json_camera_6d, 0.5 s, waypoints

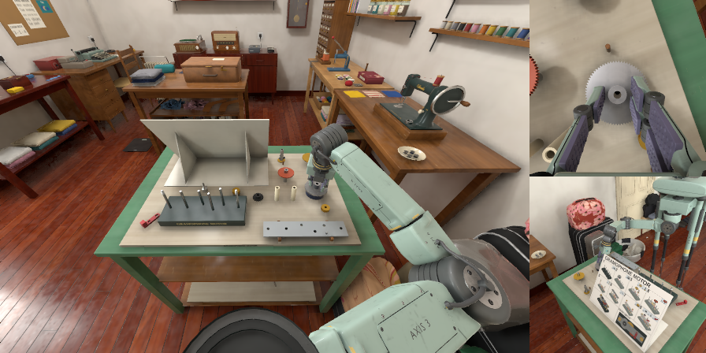R 193 25 699, 13 47 87, 94 24 -26, 31. Camera 1315, 0 -74 -67
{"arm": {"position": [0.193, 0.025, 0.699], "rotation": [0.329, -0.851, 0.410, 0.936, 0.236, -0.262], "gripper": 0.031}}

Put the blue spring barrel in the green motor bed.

{"arm": {"position": [0.192, 0.024, 0.699], "rotation": [0.328, -0.851, 0.410, 0.936, 0.236, -0.260], "gripper": 0.017}}
